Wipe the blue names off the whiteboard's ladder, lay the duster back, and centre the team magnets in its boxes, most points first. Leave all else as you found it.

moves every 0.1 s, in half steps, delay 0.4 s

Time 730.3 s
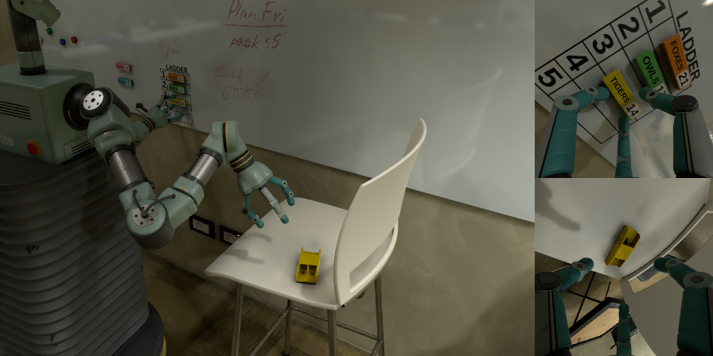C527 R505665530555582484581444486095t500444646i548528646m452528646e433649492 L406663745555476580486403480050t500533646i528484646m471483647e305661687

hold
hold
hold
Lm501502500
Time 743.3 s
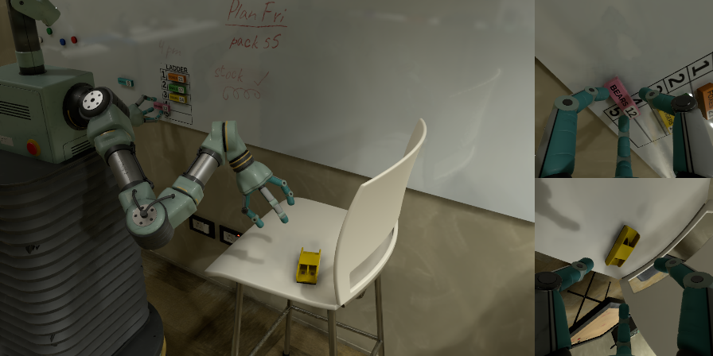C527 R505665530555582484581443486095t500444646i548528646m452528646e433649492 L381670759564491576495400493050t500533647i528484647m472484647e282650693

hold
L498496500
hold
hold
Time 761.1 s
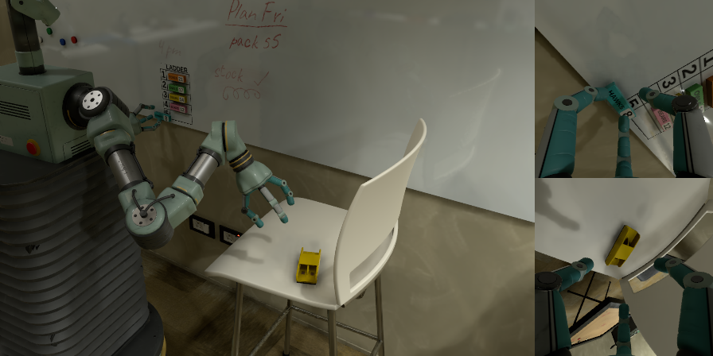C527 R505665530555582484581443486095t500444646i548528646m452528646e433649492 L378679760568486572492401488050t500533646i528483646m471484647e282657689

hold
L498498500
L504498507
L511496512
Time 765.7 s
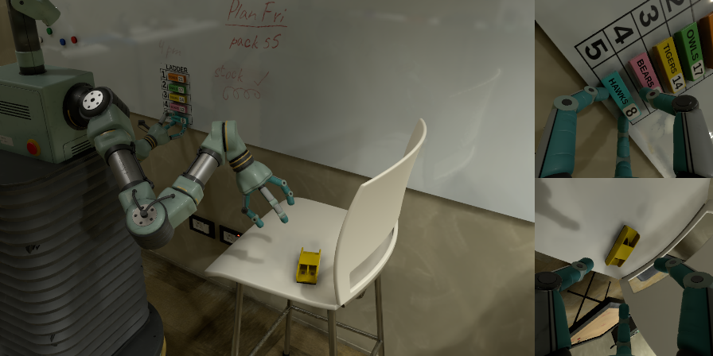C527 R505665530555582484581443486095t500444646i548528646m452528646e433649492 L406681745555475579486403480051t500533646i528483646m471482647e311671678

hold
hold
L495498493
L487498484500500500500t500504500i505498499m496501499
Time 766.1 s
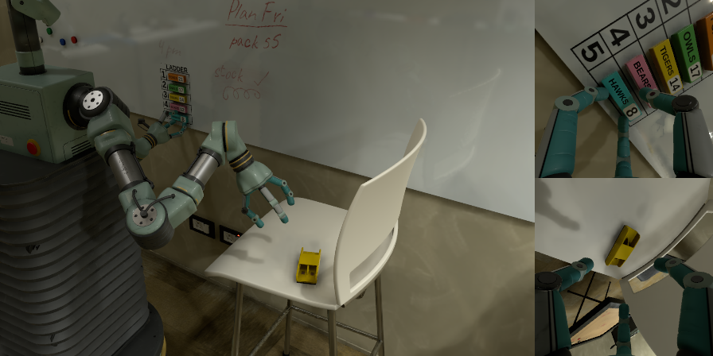C527 R505665530555582484581443486095t500444646i548528646m452528646e433649492 L406680745555475579486403480051t500533646i529483647m471483647e310671678

L468490470501500506500t500513500i513493499m487496499
L445478458500498512500t500520500i518489500m478489499
L418454455503498524500t500522500i519489500m477486499e387486518
L397434455503496536500m487490500e365466529
L384418458505496544500e356444535
L379412455505496548500e361434530
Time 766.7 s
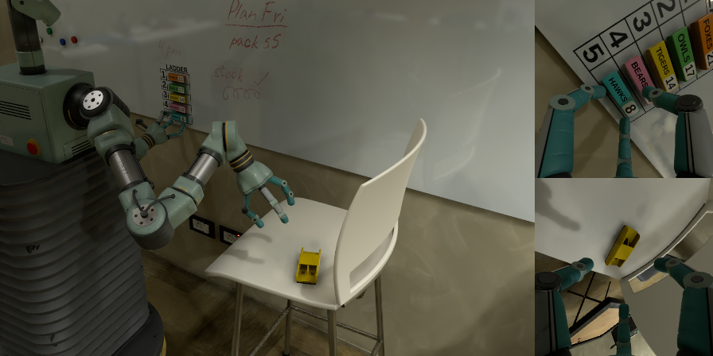C527 R505665530555582484581443486095t500444646i548528646m452528646e433649492 L403679743556476579487403480066t500541647i536480646m464482646e308672678

L383414456505496546500i501499500m501500500e374426525
L394420460505496544500
L417438470505496534500
L441456479503498524500
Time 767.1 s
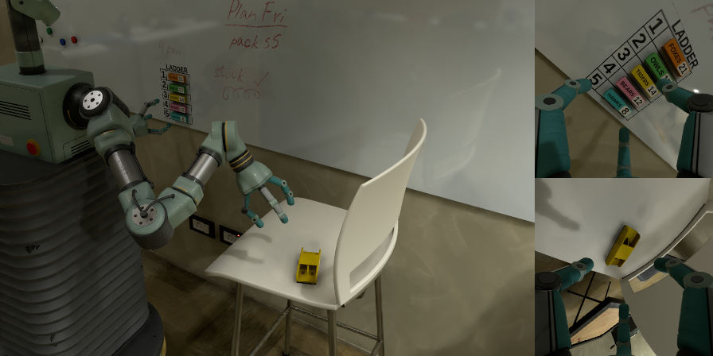C527 R505665530555582484581443486095t500444646i548528646m452528646e433649492 L386669735558486581508403478103t500559647i551471647m447470646e286668681

L467476488
hold
hold
hold
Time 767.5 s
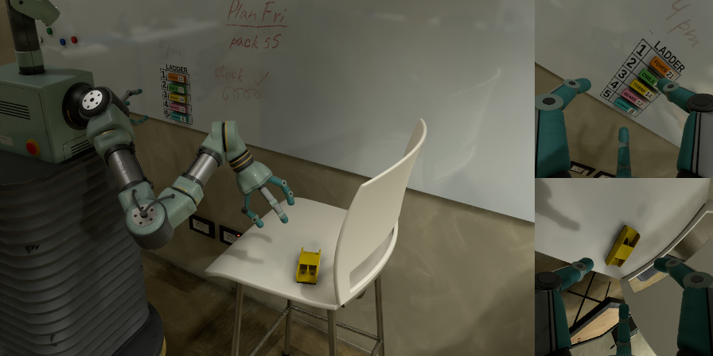C527 R505665530555582484581443486095t500444646i548528646m452528646e433649492 L370657729558498582531408476104t500560647i552470647m448470646e267656685

hold
hold
hold
hold
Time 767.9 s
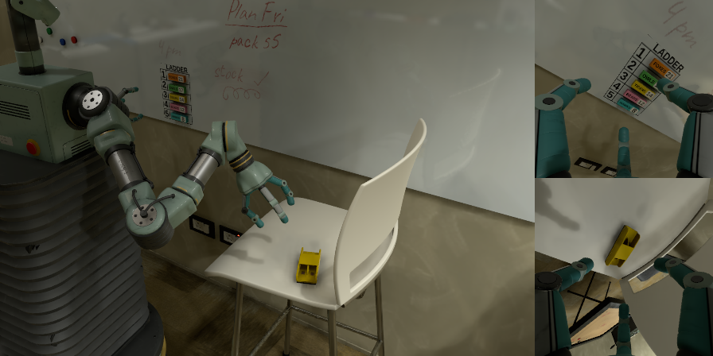C527 R505665530555582484581443486095t500444646i548528646m452528646e433649492 L367655728558500582534409476104t500560647i552470647m448470646e263653685

hold
hold
hold
hold
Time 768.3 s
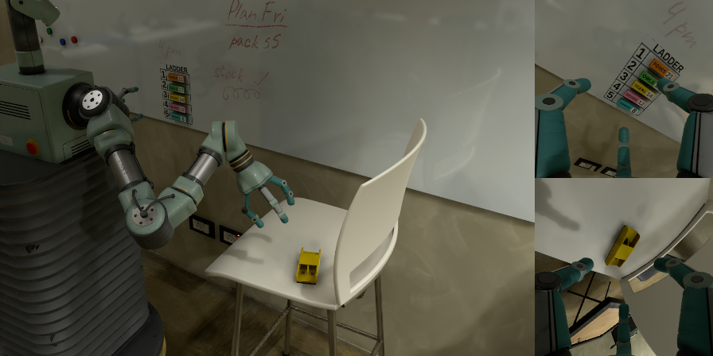C527 R505665530555582484581443486095t500444646i548528646m452528646e433649492 L367655728558500582534409476104t500560647i552470647m448470646e263653685

hold
hold
hold
hold
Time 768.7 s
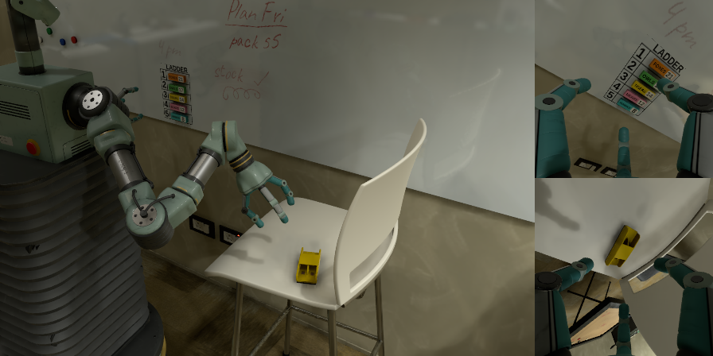C527 R505665530555582484581443486095t500444646i548528646m452528646e433649492 L367655728558500582534409476104t500560647i552470647m448470646e263653685

done
